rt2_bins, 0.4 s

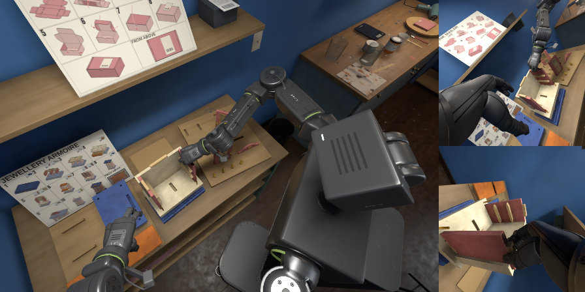R 513 -67 292, 55 -20 -81, 38 92 3, 6, tips 13 28 104, 22 46 105, 6 47 106, -8 34 49, -17 32 45. L 441 252 474, 11 -17 -98, -55 81 -21, 66, tips 13 0 105, 20 -79 105, 5 -78 105, -8 -34 55, -18 -33 50. Base. Camera 221 258 1069, 22 -48 -85, -89 -46 4

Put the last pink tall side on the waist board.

0 128 128 123 128 128 128 255 128 128 128 128 128 128 128 128 128 128 128 128 128 128 128 128 128 128 128 128 128 47 128 128 128 128 128 128 128 128 128 128 128 128 128 128 128 128 128 128
